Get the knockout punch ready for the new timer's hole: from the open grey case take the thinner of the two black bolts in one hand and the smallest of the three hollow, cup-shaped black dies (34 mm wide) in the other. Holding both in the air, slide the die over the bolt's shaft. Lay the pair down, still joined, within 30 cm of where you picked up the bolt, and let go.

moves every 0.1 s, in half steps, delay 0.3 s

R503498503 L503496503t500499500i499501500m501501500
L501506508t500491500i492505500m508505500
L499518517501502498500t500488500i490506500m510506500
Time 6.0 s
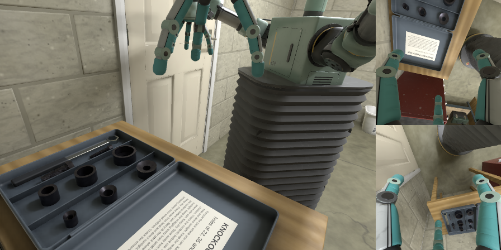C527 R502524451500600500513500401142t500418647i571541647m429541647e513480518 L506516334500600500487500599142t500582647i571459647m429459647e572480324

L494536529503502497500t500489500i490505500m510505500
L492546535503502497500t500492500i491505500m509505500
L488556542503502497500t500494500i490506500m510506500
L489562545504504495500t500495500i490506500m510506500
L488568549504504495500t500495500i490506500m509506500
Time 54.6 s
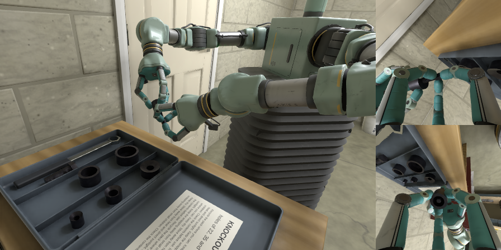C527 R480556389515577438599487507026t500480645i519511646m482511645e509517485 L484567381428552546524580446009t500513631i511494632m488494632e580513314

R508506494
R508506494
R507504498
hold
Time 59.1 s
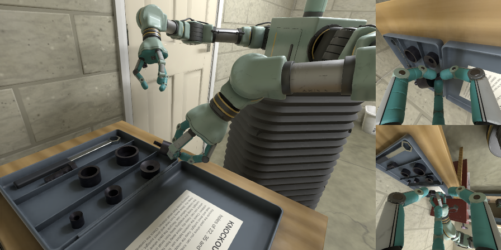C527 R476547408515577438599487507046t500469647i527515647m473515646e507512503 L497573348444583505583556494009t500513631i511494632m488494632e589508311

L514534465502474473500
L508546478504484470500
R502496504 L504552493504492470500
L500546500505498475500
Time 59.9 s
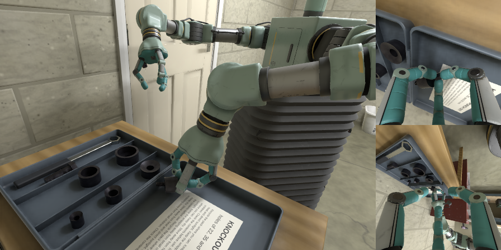C527 R476547408515577438599487507046t500469647i527515647m473515646e507512503 L500586337472596495594528517009t500513631i511494632m488494632e579506315

hold
hold
hold
L503498503t500491494i486508489m514507490
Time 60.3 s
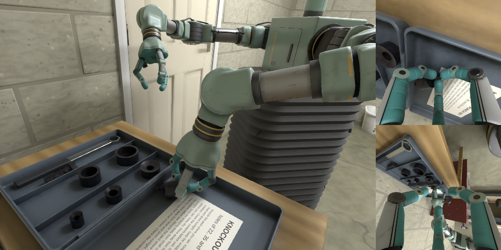C527 R477547408515577438599487507046t500469647i527515647m473515646e507512503 L501588337474596495595526517009t500513631i511494632m488494632e578506315

L505500504t500497498i495503497m505503497
L507500504t500501500i501500500m499500500
L507498504t500502500i502499500m498499500
L507498504t500504500i503498500m497498500
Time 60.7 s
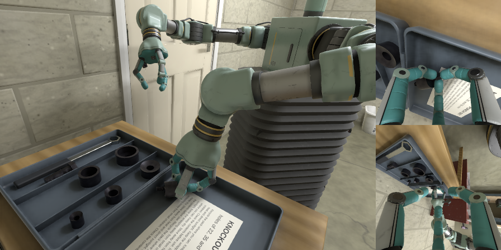C527 R476547408515577438599487507046t500469647i527515647m473515646e507512503 L501588337474596495595526517009t500513632i511494632m488494632e578506315

L506494502t500505500i504497500m497497500
L506484502t500506500i506497500m496496500
L507468504i504497501
L509448505t500502501i503498501m498498501
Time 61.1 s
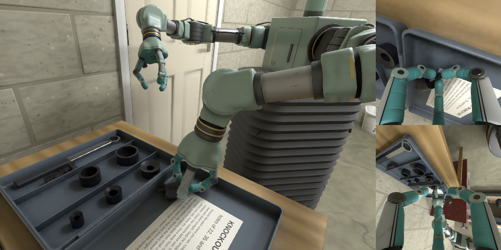C527 R476547408515577438599487507046t500469647i527515647m473515646e507512503 L502588338474597496595526517016t500517632i514492632m485493632e579507315

L515430504t500501501
L519414505
L522408505
L521416507
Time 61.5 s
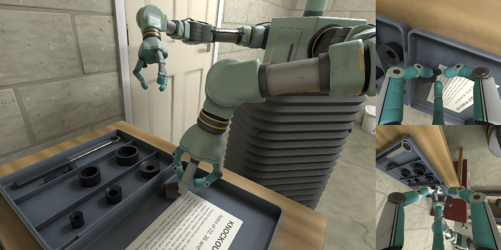C527 R476547408515577438599487507046t500469647i527515647m473515646e507512503 L503581338474596495595526517025t500521633i518490632m482490633e581504314

L516432506
L509458505
hold
hold
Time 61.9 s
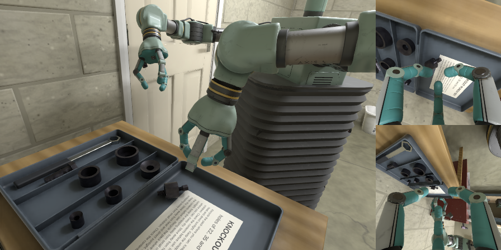C527 R477547408515577438599487507046t500469647i527515647m473515646e507512503 L507566338474596496595527517026t500521633i518490633m482490633e586499313

hold
hold
hold
hold
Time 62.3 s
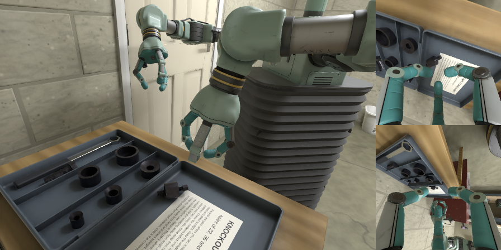C527 R476547408515577438599487507046t500469647i527515647m473515646e507512503 L507564339474596496595526517026t500521633i518490633m482490633e586499313

hold
hold
hold
hold
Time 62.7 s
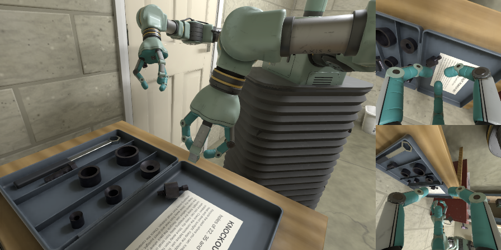C527 R476547408515577438599487507046t500469647i527515647m473515646e507512503 L507564339474596495595526517026t500521633i518490633m482490633e586499313

hold
hold
hold
hold
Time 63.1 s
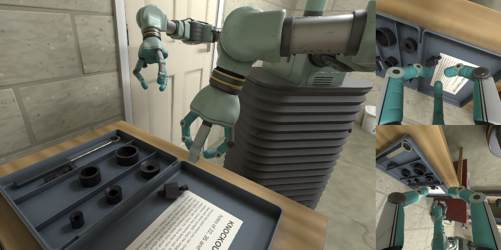C527 R476547408515577438599487507046t500469647i527515647m473515646e507512503 L507564339474596495595526517026t500521633i518490633m482490633e586499313

done
